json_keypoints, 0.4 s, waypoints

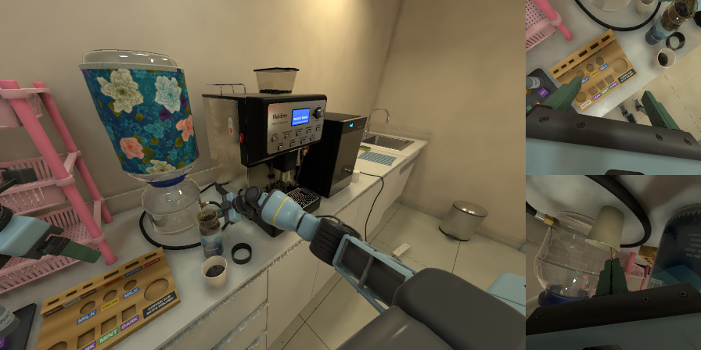R 682 -101 100, 42 77 -48, -86 18 -48, 1. L 465 194 290, 36 -23 -90, -56 -83 -1, 100. Base. Head -26 27. Camera 91 -40 573, 80 -39 -45, -44 -90 0
{"right": {"points": [631.2, -192.9, 157.8, 690.7, -102.4, 105.1, 672.8, -98.8, 95.3]}, "left": {"points": [421.9, 222.0, 398.5, 431.1, 144.3, 289.5, 498.5, 243.6, 290.5]}, "base": [0.0, 0.0, 0.000], "head": [-0.458, 0.469]}

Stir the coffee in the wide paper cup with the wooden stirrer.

{"right": {"points": [593.1, -217.1, 210.5, 653.5, -128.3, 155.7, 632.5, -124.1, 144.6]}, "left": {"points": [421.1, 221.2, 399.1, 430.4, 143.6, 290.1, 497.8, 242.9, 291.2]}, "head": [-0.457, 0.470]}
